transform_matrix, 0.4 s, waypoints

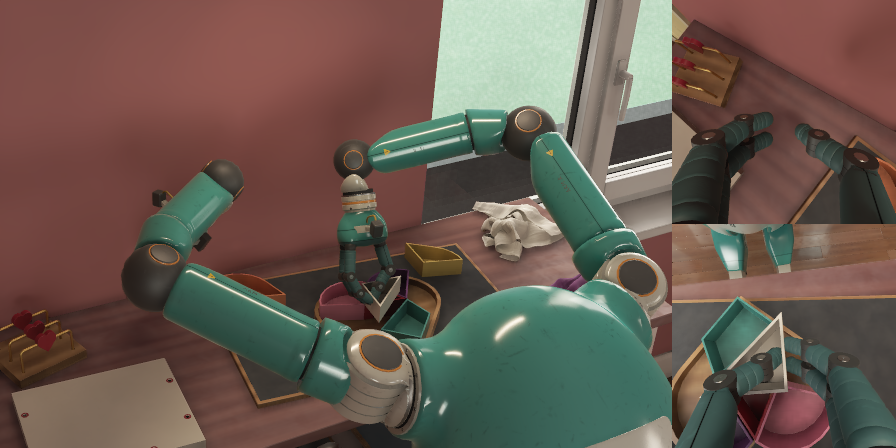R 439 33 101, -49 10 -86, 11 99 5, 0, tips 0 -8 144, 12 6 146, -12 6 146. L 636 342 122, 38 35 -86, 50 -86 -13, 22, tips 0 20 145, 12 -19 147, -12 -19 147. Base. Camera -900 895 1211, 74 -43 -52, -48 -87 5
right matrix: -0.862 0.115 -0.493 0.439 0.074 0.992 0.100 0.033 0.501 0.050 -0.864 0.101; gripper: 0.000; thumb: 0.000 -0.008 0.144; index: 0.012 0.006 0.146; middle: -0.012 0.006 0.146
left matrix: 0.780 0.498 0.378 0.636 0.380 -0.858 0.347 0.342 0.497 -0.127 -0.858 0.122; gripper: 0.022; thumb: 0.000 0.020 0.145; index: 0.012 -0.019 0.147; middle: -0.012 -0.019 0.147
base: 0.000 0.000 0.000

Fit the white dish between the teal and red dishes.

right matrix: -0.852 0.201 -0.483 0.438 0.149 0.978 0.143 0.033 0.501 0.050 -0.864 0.099; thumb: 0.000 0.015 0.130; index: 0.012 -0.013 0.136; middle: -0.012 -0.013 0.136
left matrix: 0.780 0.498 0.379 0.636 0.380 -0.858 0.347 0.342 0.498 -0.127 -0.858 0.123; middle: -0.012 -0.019 0.146
